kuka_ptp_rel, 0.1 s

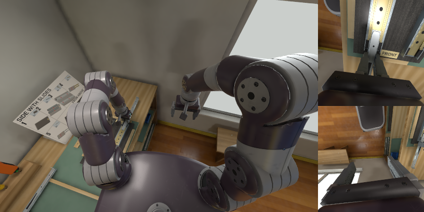R joints -24 10 8 122 0 40 24, 345 -61 332, 0 0 -100, 0 100 0, 94. L joints 18 38 51 76 1 14 -27, 403 303 60, 1 0 -100, 13 99 0, 19. Torso joints 803. Base. Camera 13 12 886, 55 8 -83, 15 -99 0

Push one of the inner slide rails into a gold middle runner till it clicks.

L: PTP_REL {A1 0.02, A2 0.08, A3 -0.04, A4 -0.07, A5 -0.02, A6 0.03, A7 0.00}
L: GRIP(13.3)
